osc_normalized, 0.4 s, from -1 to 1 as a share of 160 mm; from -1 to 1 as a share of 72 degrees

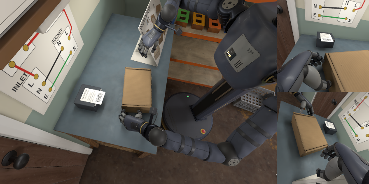R 454 -215 156, -3 -4 -100, 91 42 -5, 40, tips 15 20 124, 21 74 125, 4 75 125, -12 75 121, -27 77 109. L 615 77 58, -15 -69 -71, -98 20 1, 61, tips 15 -9 125, 21 -85 125, 4 -85 125, -12 -86 122, -27 -87 109. Base. Camera 669 313 751, -15 -44 -89, -97 22 5

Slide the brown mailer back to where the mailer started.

[0.000, 0.000, 0.000, 0.000, 0.000, 0.000, 0.17, 0.000, 0.000, 0.000, 0.000, 0.000, 0.000, 0.000, 0.000, 0.000, 0.000, 0.000, 0.000, 0.000, 0.000, 0.000, -0.042, -0.339, 0.004, 0.000, -0.004, -0.085, -0.26, 0.000, 0.000, 0.000, 0.000, 0.000, 0.000, 0.000, 0.000, 0.000, 0.000, 0.000, 0.000, 0.000, 0.000, 0.000, 0.000, 0.000, 0.000]
